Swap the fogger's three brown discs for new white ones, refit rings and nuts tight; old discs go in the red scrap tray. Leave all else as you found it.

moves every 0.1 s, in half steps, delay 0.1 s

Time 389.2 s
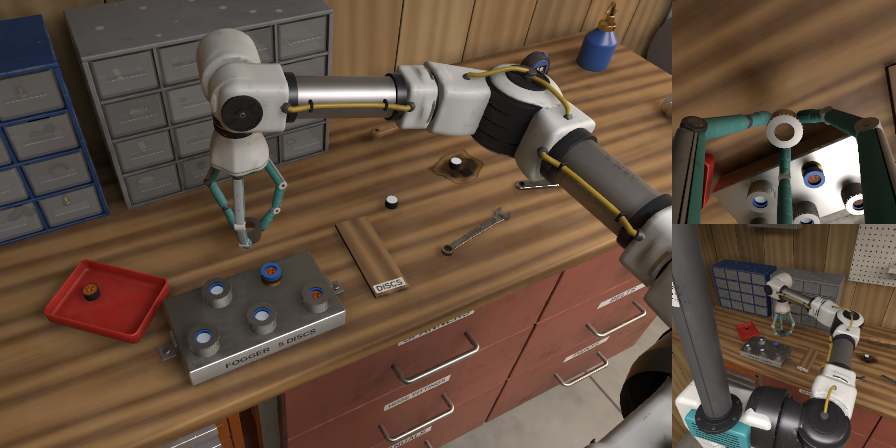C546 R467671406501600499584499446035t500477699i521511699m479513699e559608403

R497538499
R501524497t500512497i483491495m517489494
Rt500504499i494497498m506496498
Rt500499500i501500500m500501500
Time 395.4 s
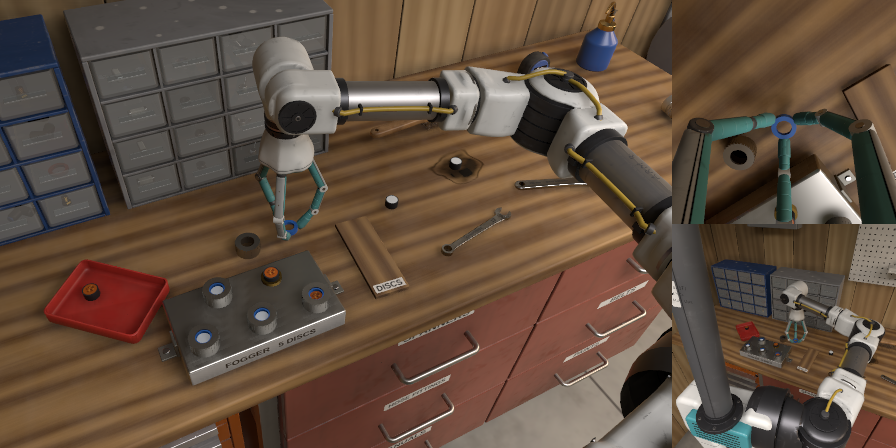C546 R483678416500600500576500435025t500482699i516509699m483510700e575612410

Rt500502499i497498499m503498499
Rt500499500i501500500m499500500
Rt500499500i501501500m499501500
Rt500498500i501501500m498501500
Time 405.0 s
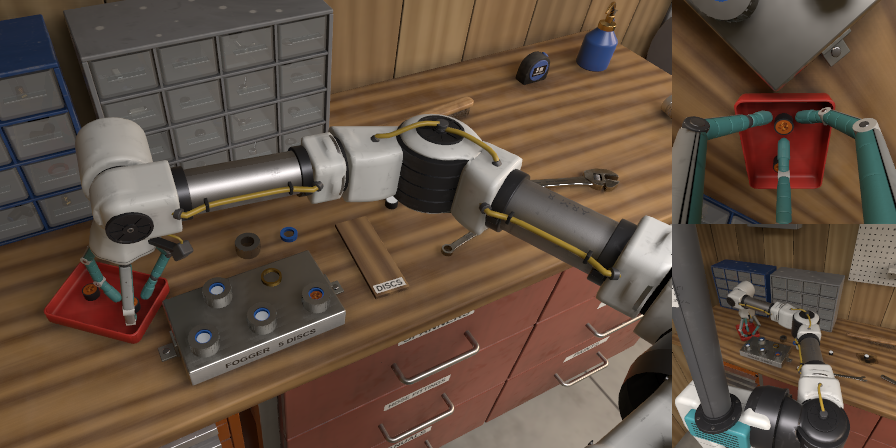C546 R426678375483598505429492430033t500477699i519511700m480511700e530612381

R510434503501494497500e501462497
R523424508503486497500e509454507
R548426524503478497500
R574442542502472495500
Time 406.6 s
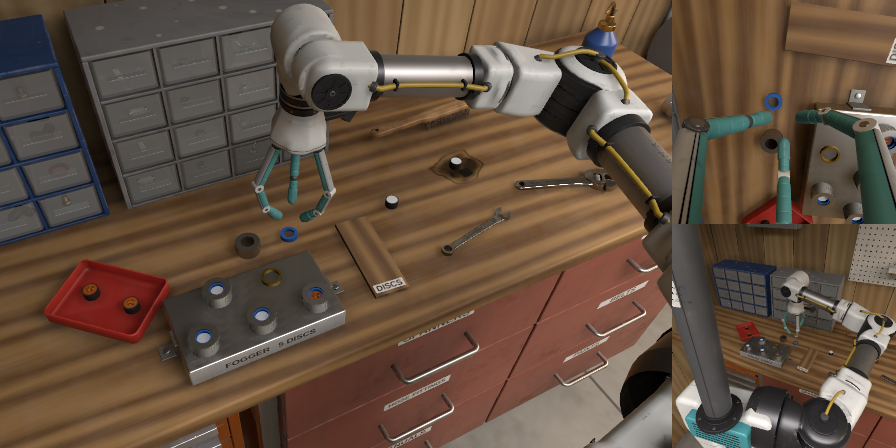C546 R488661412492600502504503400033t500477699i519511700m480511700e581604412

R618496568501452491500e599506511
R618498566502454493500e597506508
R616500567500456494500
R615504565500458494500
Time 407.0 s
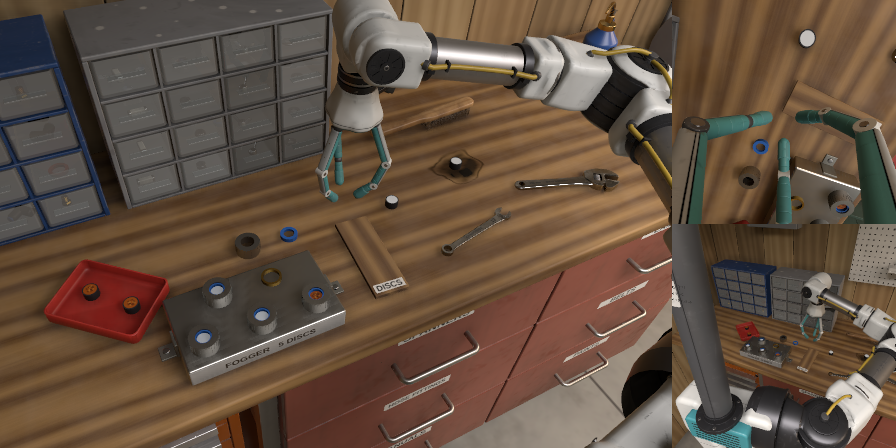C546 R509661424496600501533502406033t500477699i519511700m480511700e599605415

R605520560500462494500
R588538550500464496500
R560550533500468496500
R532552517500472496500
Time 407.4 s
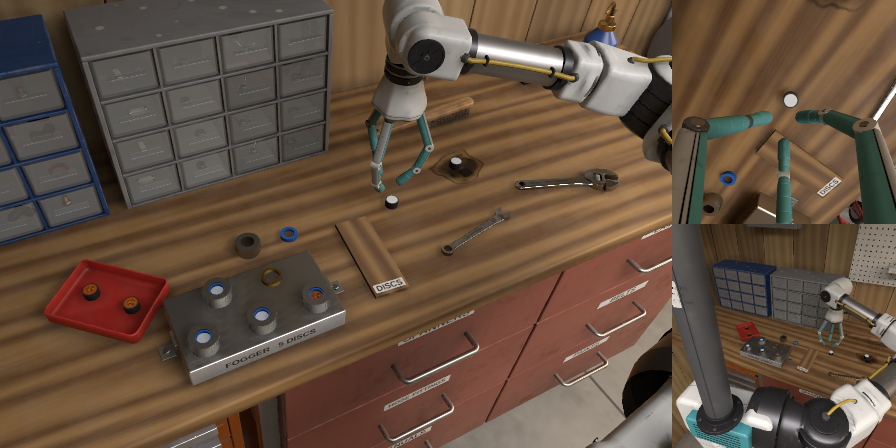C546 R526666435498600500554501416033t500477699i519511700m480511700e615608414

R513534506
hold
hold
hold
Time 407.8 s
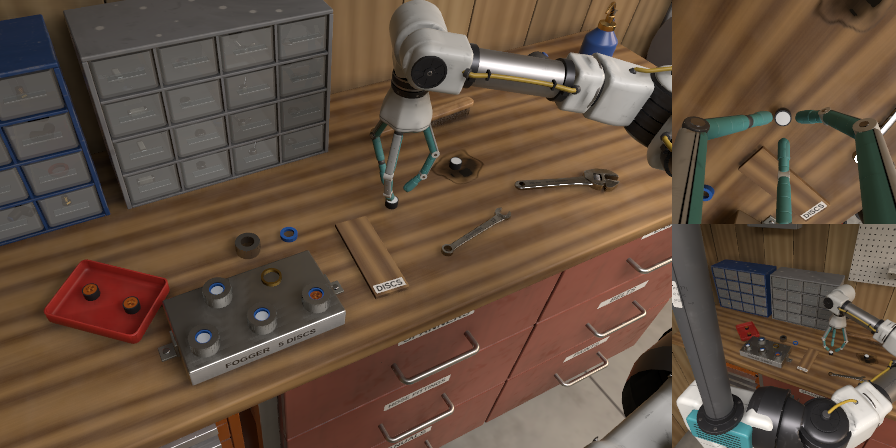C546 R529672437500600500562500421033t500477699i519511700m480511700e618611414

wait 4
R497496497
hold
hold
hold
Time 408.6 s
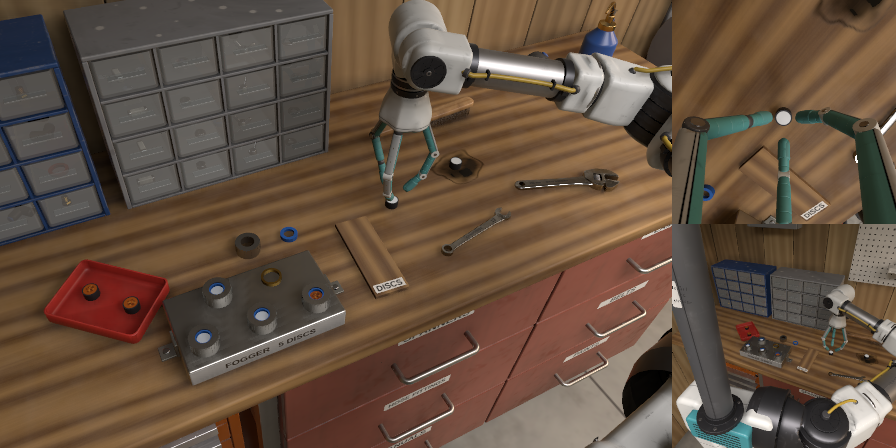C546 R529672437500600500562500421033t500477699i519511700m480511700e617611414

R499510498500498500500e502500499
R499524496
R499534498
R499534496
R499526498
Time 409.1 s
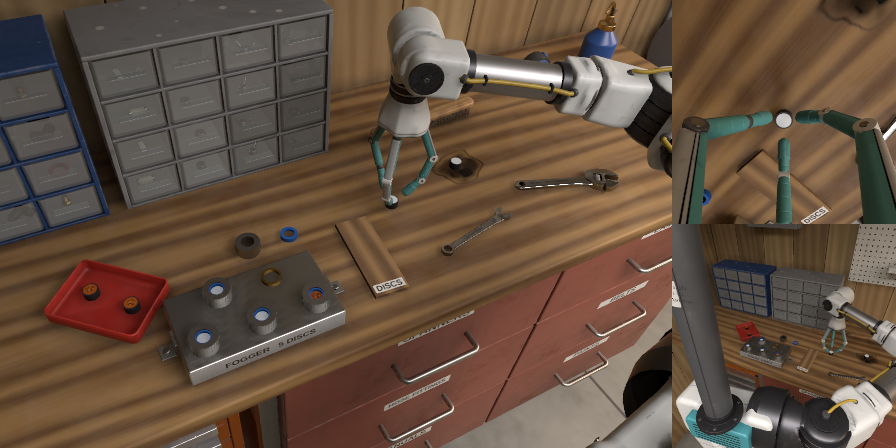C546 R529675437500600500562500422033t500477699i519511700m480511700e618612414

R500518496
hold
hold
R499498498
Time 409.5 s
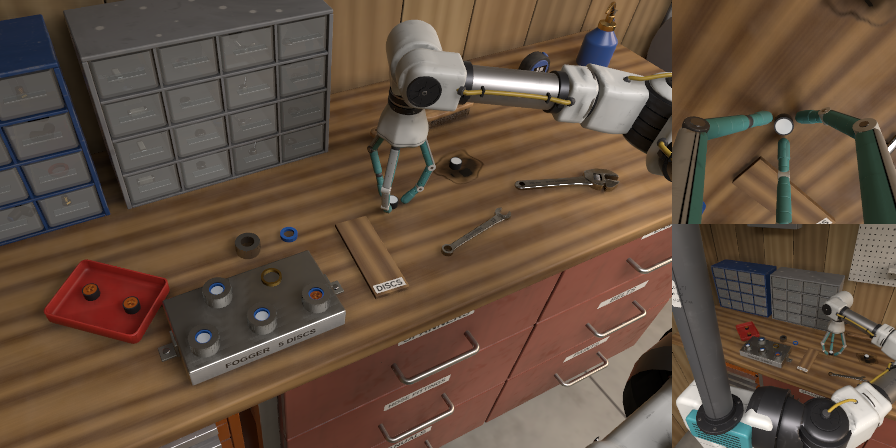C546 R529679437500600500562500422033t500477699i519511700m480511700e618614414

Rt500502500i497499500m503499500
Rt500504500i496497500m505497500
Rt500504500i496497500m505497500
Rt500504500i496497500m505497500
Rt500504500i495498500m505497500
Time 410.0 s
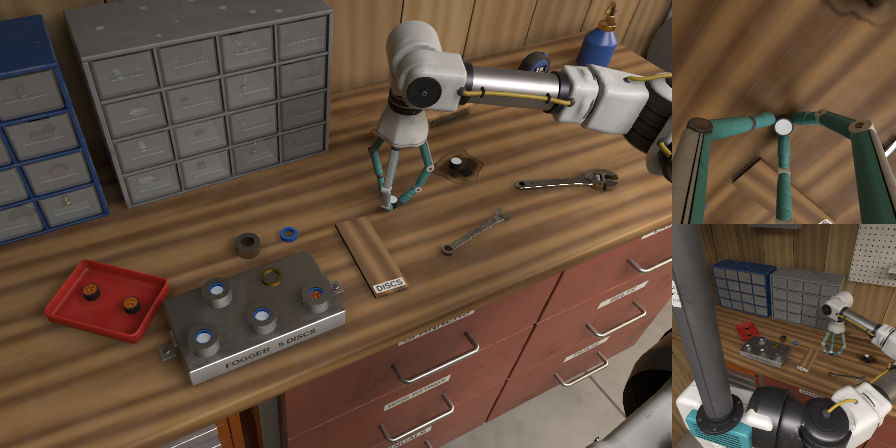C546 R529679437500600500562500422023t500481699i516508700m485508700e618614414

Rt500501500i498500499m502499499
Rt500504498i493496497m507496497
Rt500508497i489493495m512494495
Rm511494496
R501494497
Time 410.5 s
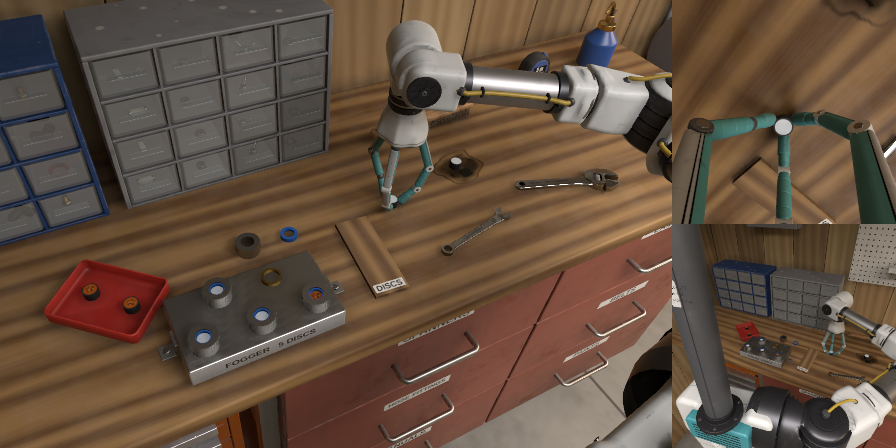C546 R529679437500600500562500422020t500483699i514508699m487508699e618614414

R501488497i490495497
R499478498
R499474496
R499478496
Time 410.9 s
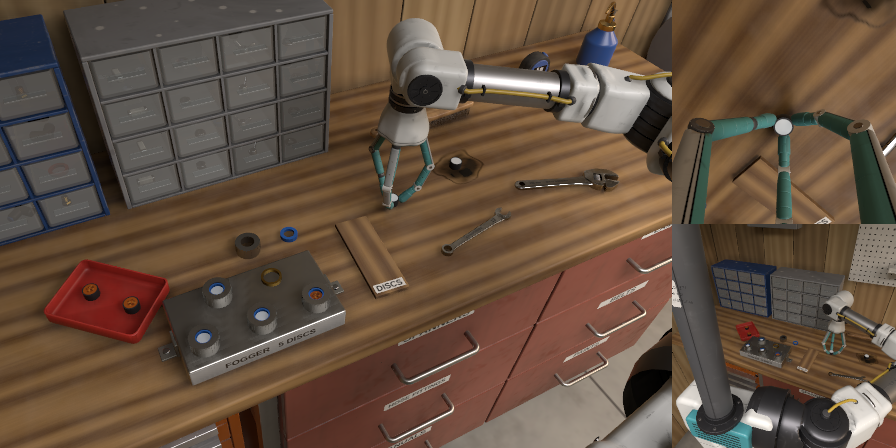C546 R529678437500600500562500422020t500483699i514508699m487508699e618614414

hold
hold
hold
R496476495
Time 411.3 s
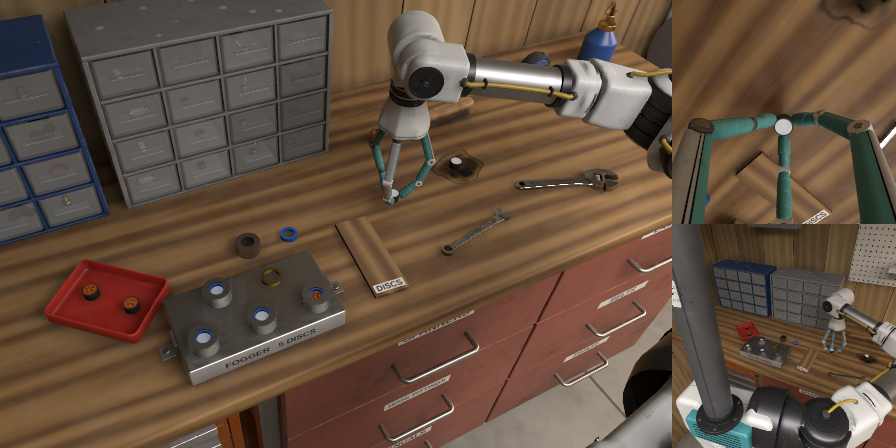C546 R529676437500600500562500422020t500483699i514508699m487508699e618613414

R491454488500496500500
R475428473500494500500
R459422456500492500500
R439436436500492500500e450470504
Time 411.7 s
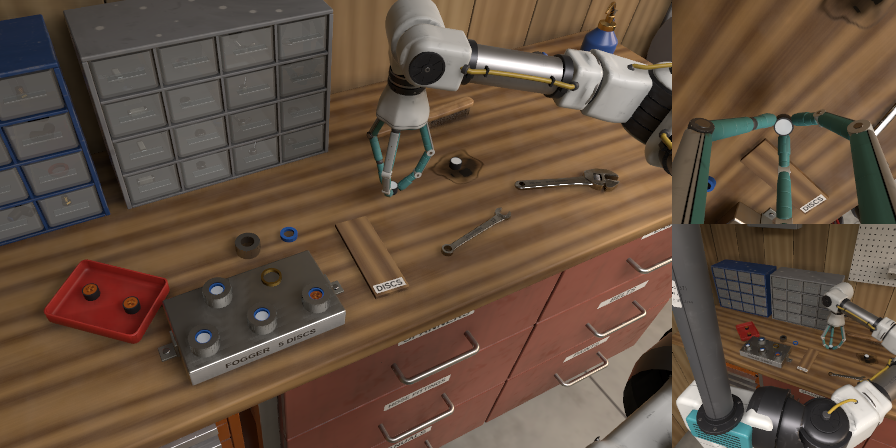C546 R527668434500600500564500423020t500483699i514508699m487508699e616610414

R424460420500492500500e435474504
R412482410500492500500
R406492406500490500500
R404498402500490500500
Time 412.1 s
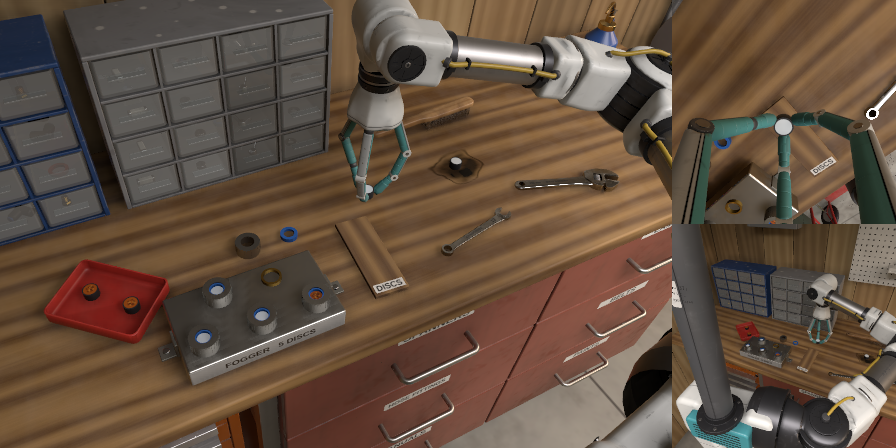C546 R514661421500600500568500426020t500483699i514508699m487508699e605605415

R404498402500490500500
R404498402500492500500e405492487
R404498402500492500500i490493496
R406500401501492502500
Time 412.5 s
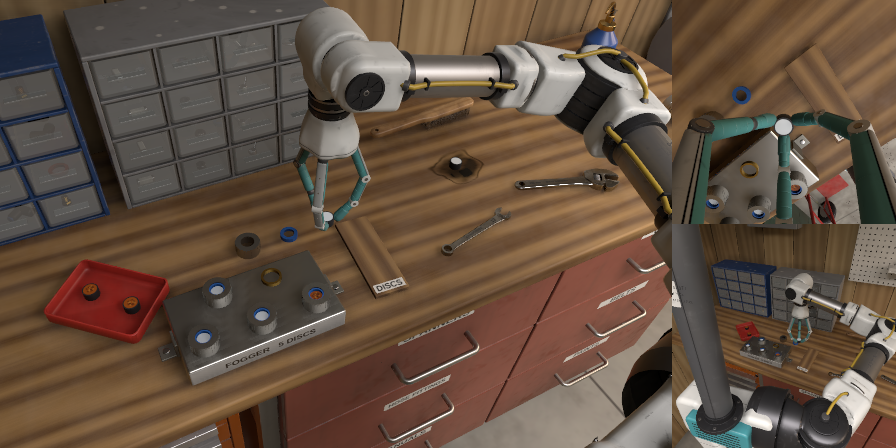C546 R497661404501600500572500430020t500483699i514508699m487508699e588605413

R409502404499492503500
R421510417499492503500
R436518435
R461528459500496500500e460510485
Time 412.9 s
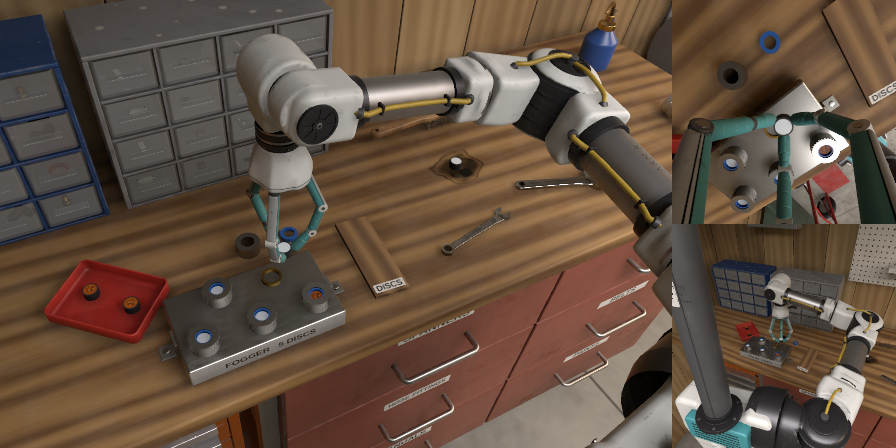C546 R482662389500600500575500434020t500483699i514507699m487508699e572604409

R483532479
R497528493
R501522497
R499516498i490495497m509493497
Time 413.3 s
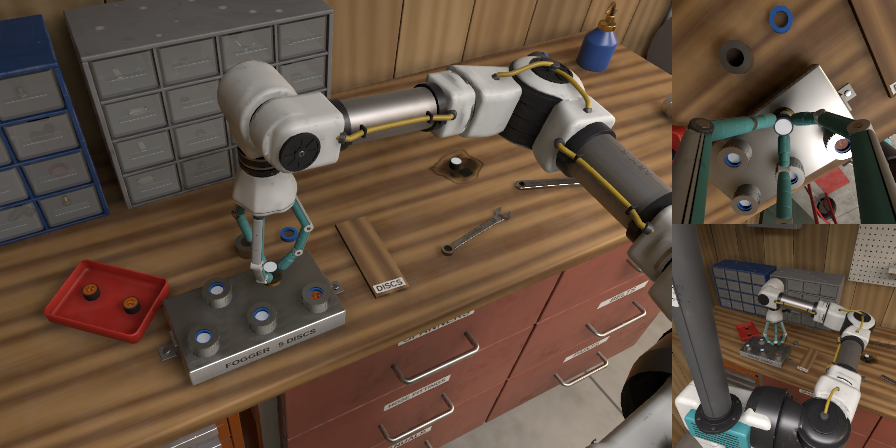C546 R478668385500600500576500435020t500483699i514507699m487508699e567606407

R499514498t500505499i492496498m507495498
Rt500502499i497498499m502498499
Rt500499500i501499500m500501500
Rt500499500i501500500m499501500
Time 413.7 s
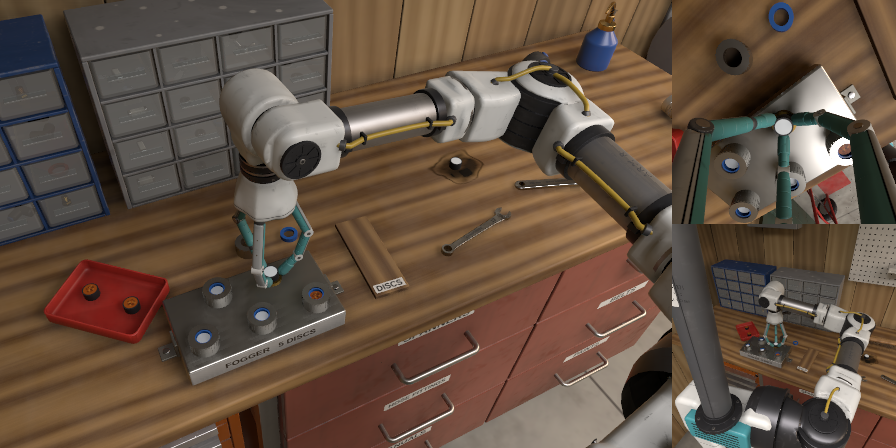C546 R478670385500600500576500435021t500482699i514508699m486508700e567608407

Rt500498500i502501500m499501500
Rt500497500i502501500m498501500
Rt500497500i503502500m497501500
Ri503502500m496502500
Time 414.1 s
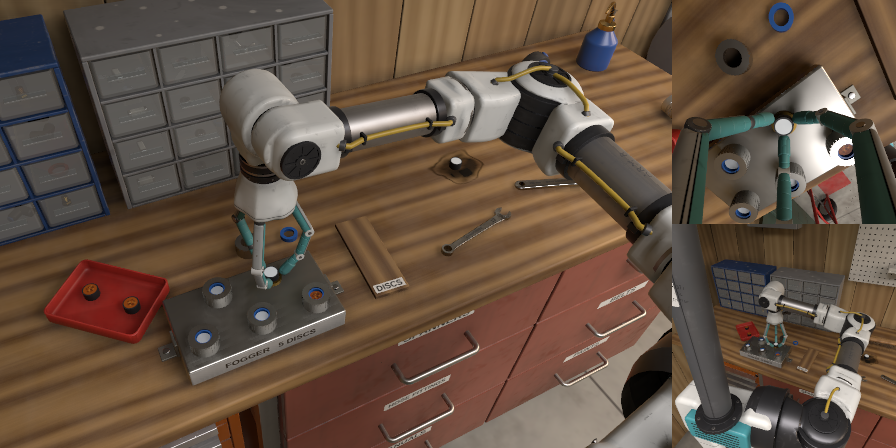C546 R478670385500600500576500435026t500479699i517509699m484509700e567608407

hold
Ri501501500
Rt500499501m499501500
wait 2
R499482498t500497500i503502500m497502500
R501466504
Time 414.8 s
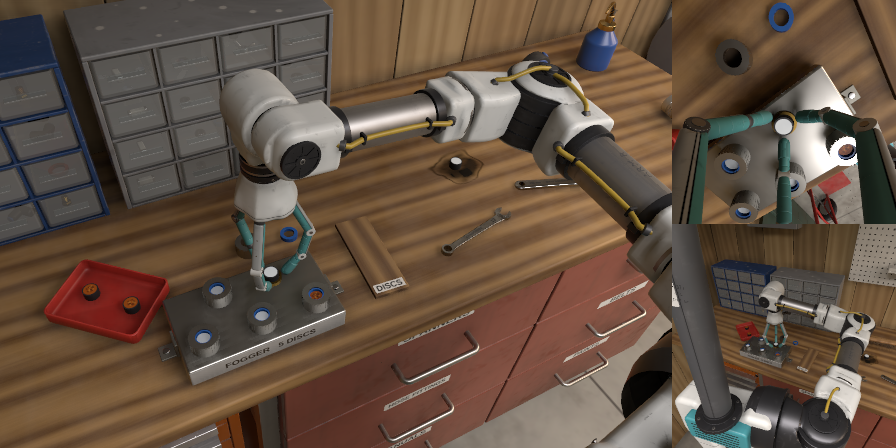C546 R478670385500600500576500435033t500477700i520511700m480511700e567608407

R504452526
R509452552
R513462583
R517480601
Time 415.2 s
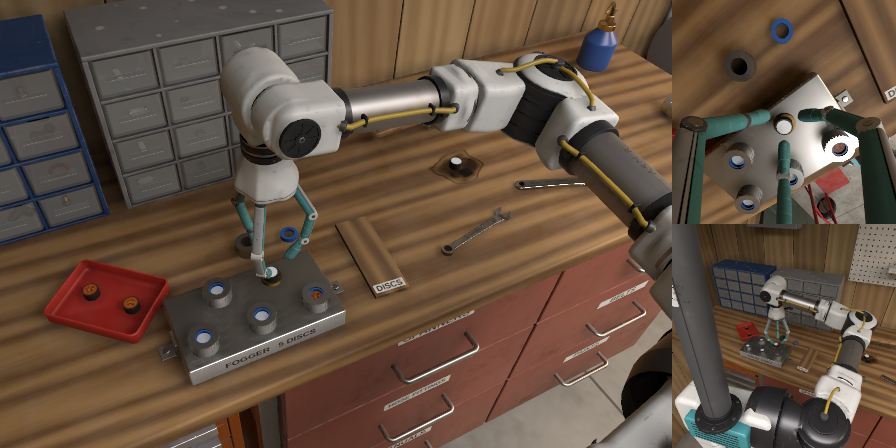C546 R479664389500600500576500435039t500474700i523513700m478513700e568605408

R519502604
R516520597
R514544580e518520508
R510562558
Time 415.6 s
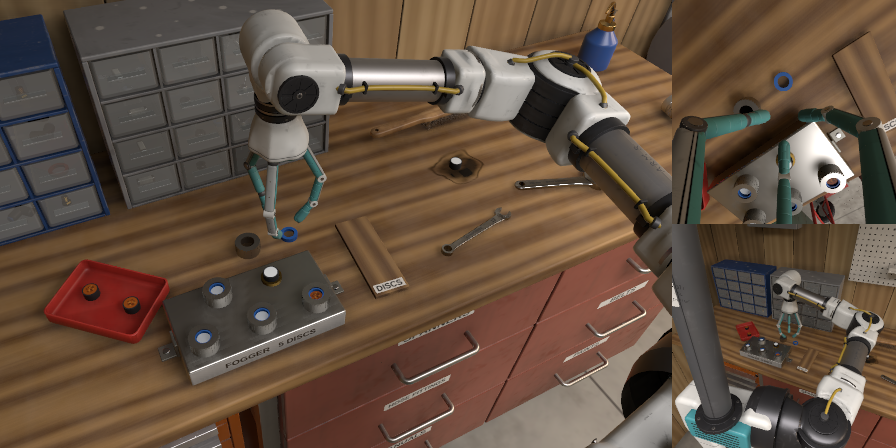C546 R482663407500600499576500435039t500474700i523513700m477513700e573605409

R505564536
R502552516
R501532504
R499512498
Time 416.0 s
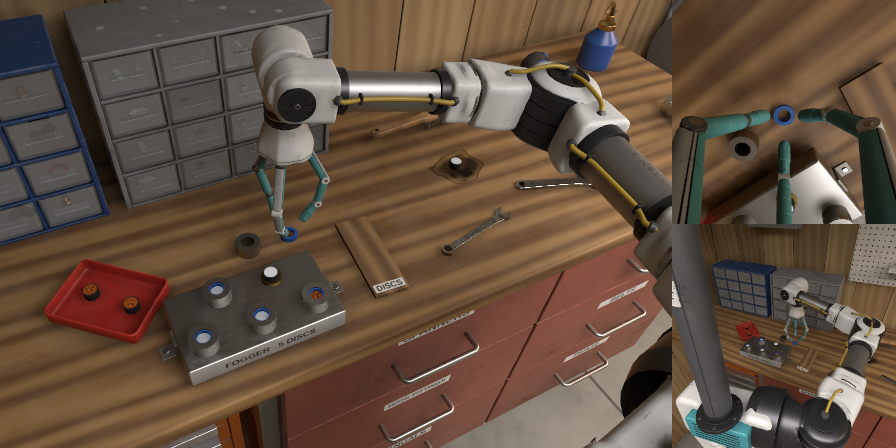C546 R483674416500600499576499435039t500474700i523513700m477513700e574610410

hold
hold
R499512496
R499526496
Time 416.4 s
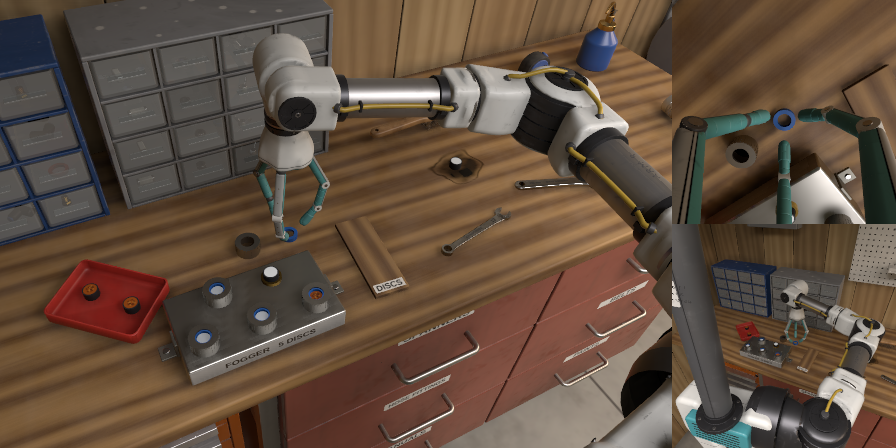C546 R483675416500600500576500435039t500474700i523513700m477513700e575611410

R500532496
R499524498
R501512497
hold
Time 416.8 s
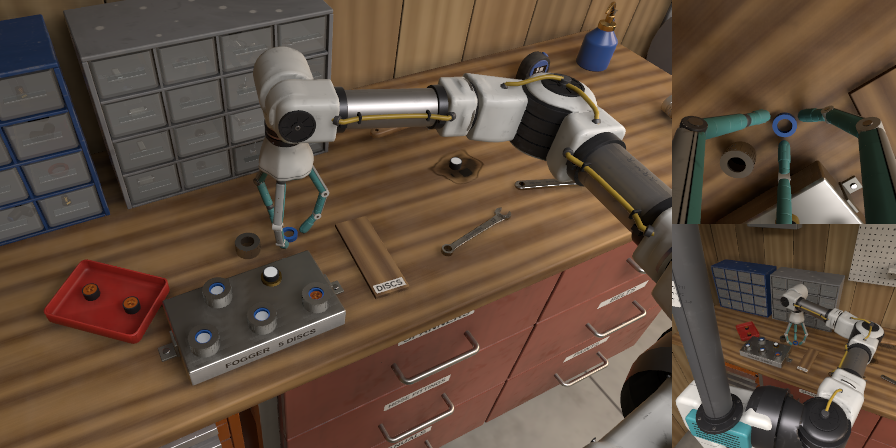C546 R483680416500600500576500435039t500474700i523513700m478513700e575614410

hold
Rt500506500i496498500m505497500
hold
Rt500506500i496498500m505497500
Rt500506500i496498500m505497500
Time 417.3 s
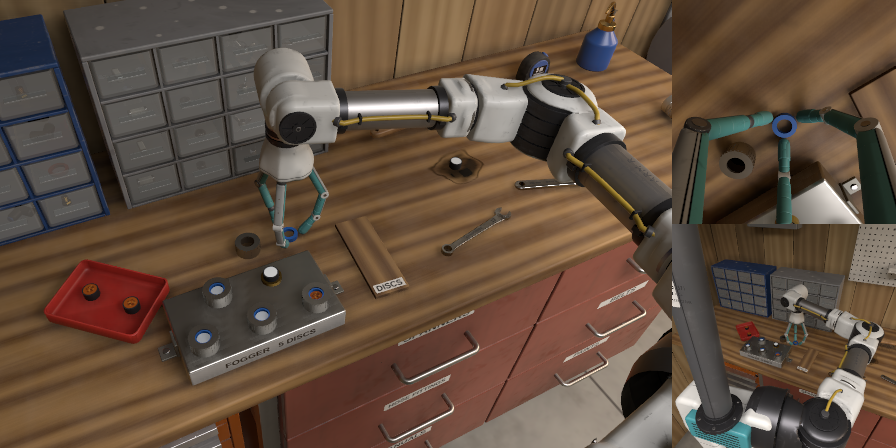C546 R483681416500600500576500435031t500479700i520511699m481511700e575614410

Rt500506500i496498500
Rt500502499i498499499m502499499
Rt500505497i493496497m508495497
Rt500509497i489493496m512493496
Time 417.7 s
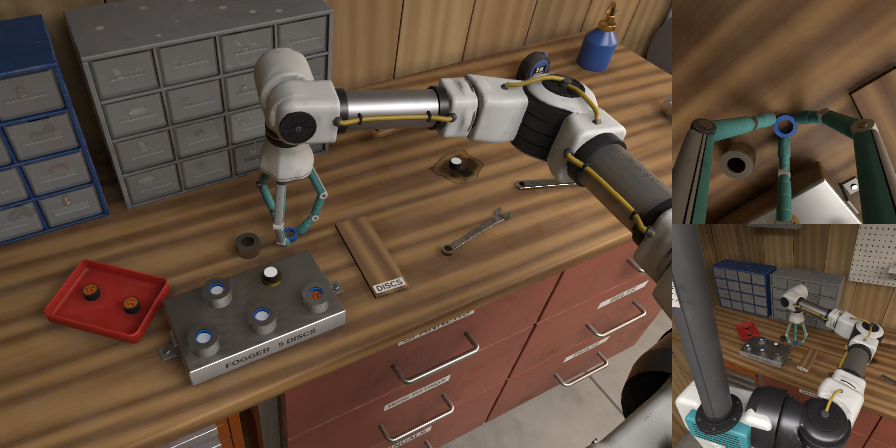C546 R483680416500600500576500435027t500482700i518511700m483510700e575614410

R501498497
R499492498t500508498i490494497m511494497
R499486498
R499476496
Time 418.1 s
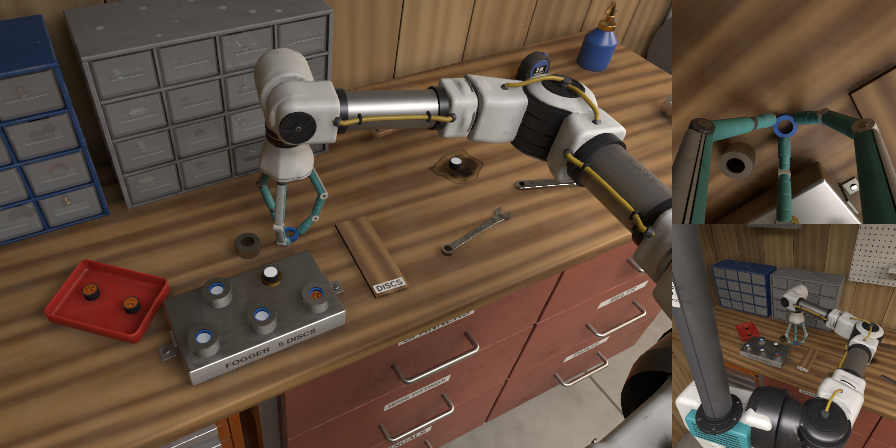C546 R483681416500600500576500435025t500483699i518510699m484510699e575614410

R500476496
hold
hold
hold
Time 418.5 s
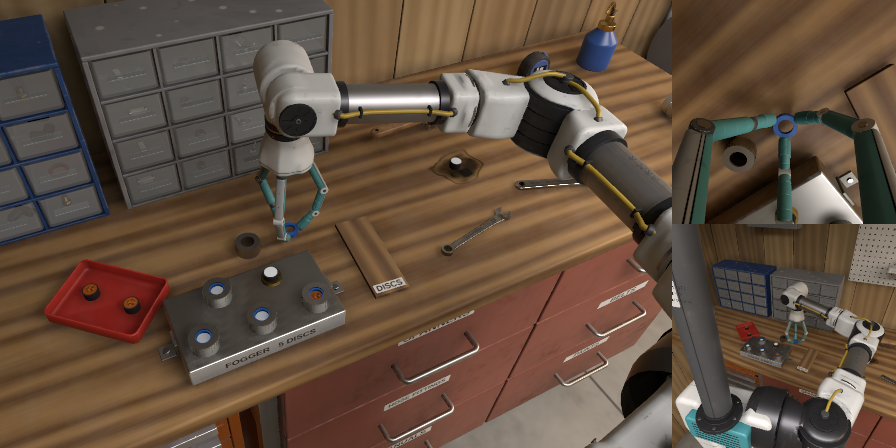C546 R483677416500600500576500435025t500483699i518510699m484510699e575612410

hold
R498478494
R498456490
R494428474e492462497
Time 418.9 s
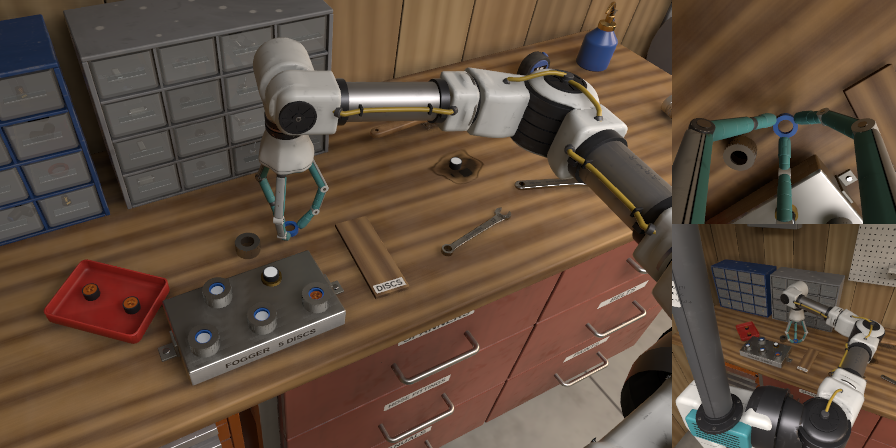C546 R483676416500600500576500435025t500483699i518510699m484510699e575612410

R493418453e487454494
R488428430
R483448410
R481474396
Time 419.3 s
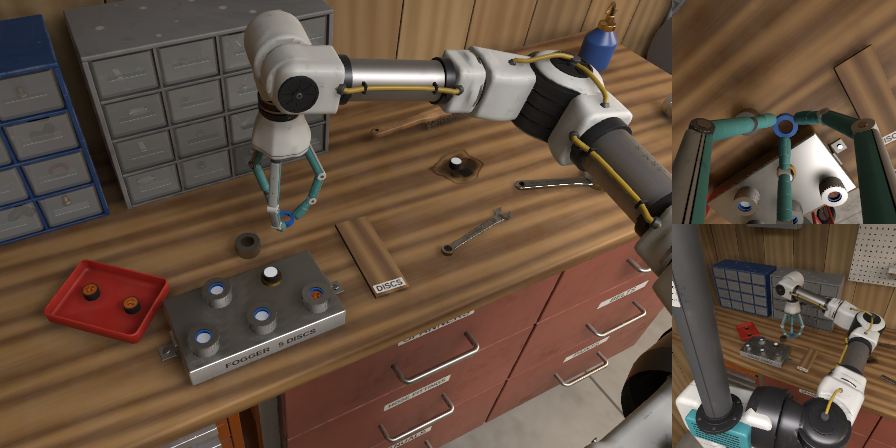C546 R482663408500600500576500435025t500483699i518510699m484510699e573605410

R478492388
R482508398i489495497m510493496
R485518418
R491526450
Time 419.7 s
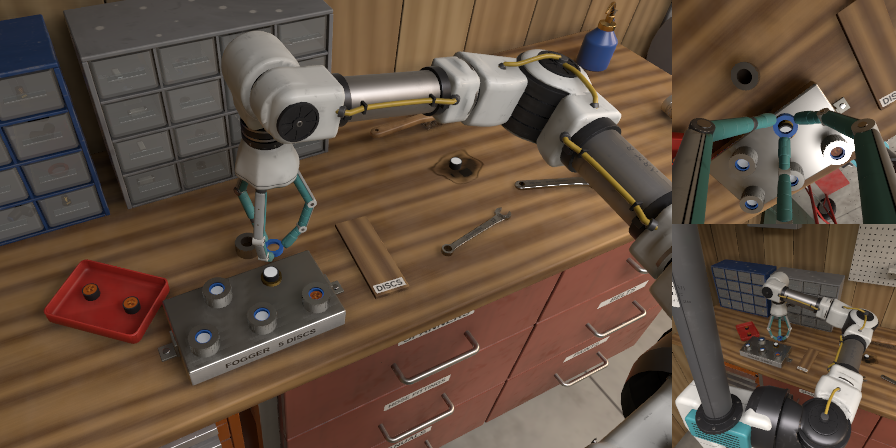C546 R478662390500600500576500435025t500483699i517510699m484510699e568604408

R495528476
R499522492
R501516497
R501512497e503502501
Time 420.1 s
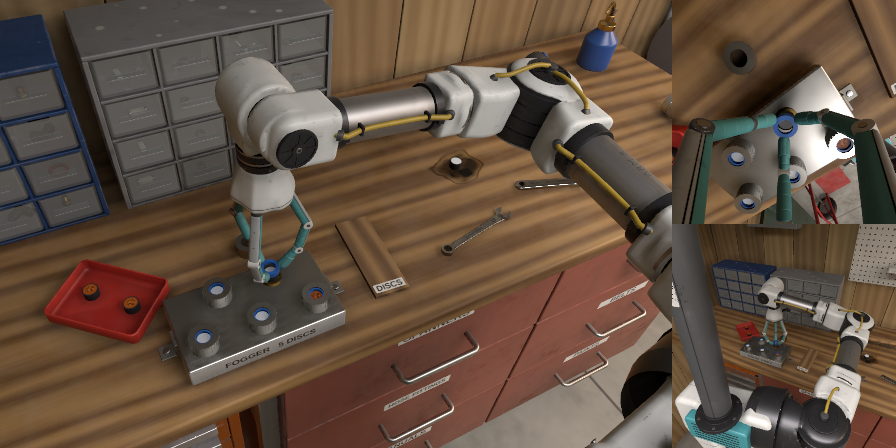C546 R477667385500600500576500435025t500483699i517510699m484509699e566607407

R499512498
hold
hold
hold
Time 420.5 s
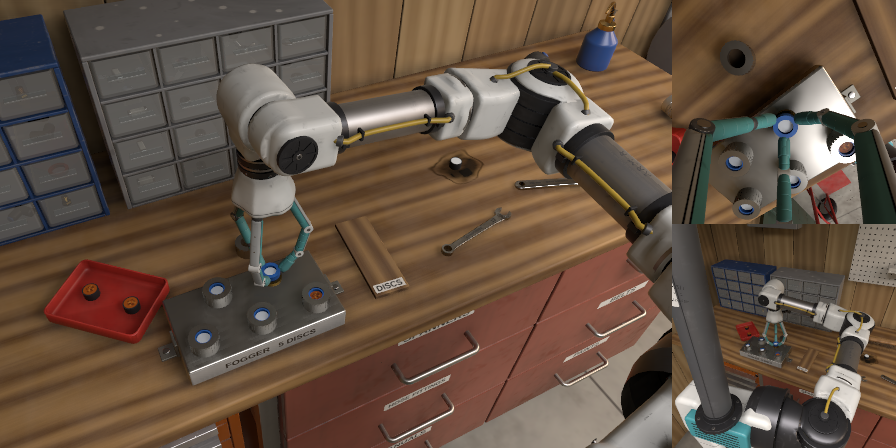C546 R477669385500600500576500435025t500483699i517511699m484509699e566607407

hold
hold
R501500497
hold
R499502498t500507498i490493497m511495496
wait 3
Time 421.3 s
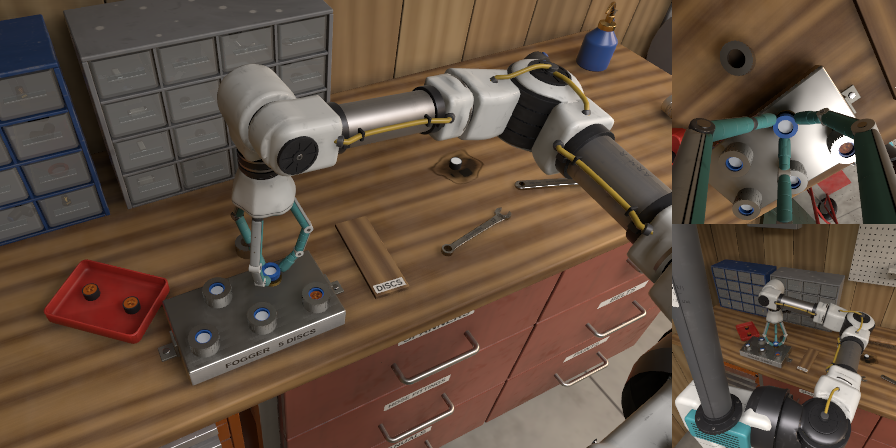C546 R478669385500600500576500435025t500483699i518510699m484510699e566607407

hold
hold
hold
Ri489495497m510493497
Rt500504499i494498499m505496499
